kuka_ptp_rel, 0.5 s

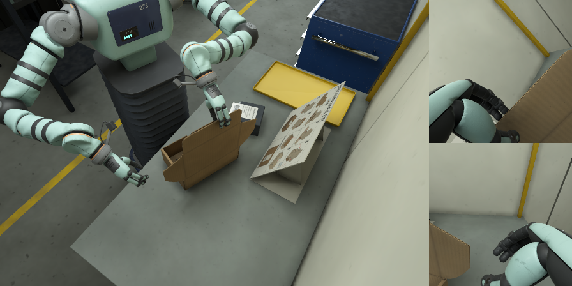R joints 25 61 -24 107 77 -54 69, 511 -250 1044, 9 60 -79, 99 -12 2, 29, tips 12 19 104, 18 60 105, 3 61 105. L joints 70 28 -53 101 61 -112 106, 545 15 1134, 26 0 -97, -97 1 -26, 25, tips 13 -20 104, 18 -57 105, 3 -59 105. Torso joints 355. Base. Camera 969 -314 1773, -47 34 -81, 59 81 1

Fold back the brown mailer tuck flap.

R: PTP_REL {A1 2.34, A2 -6.48, A3 -0.92, A4 -2.57, A5 -5.61, A6 0.39, A7 8.06}
R: GRIP(29.4)
L: PTP_REL {A1 -0.02, A2 -0.22, A3 -0.17, A4 -0.29, A5 -0.31, A6 0.22, A7 -0.06}
L: GRIP(24.1)
L: SET_thumb({thumb_x -0.3, thumb_y 5.5, thumb_z 2.0})
L: SET_index({index_x 0.0, index_y -4.9, index_z 2.0})
L: SET_middle({middle_x 0.0, middle_y -1.0, middle_z 1.0})
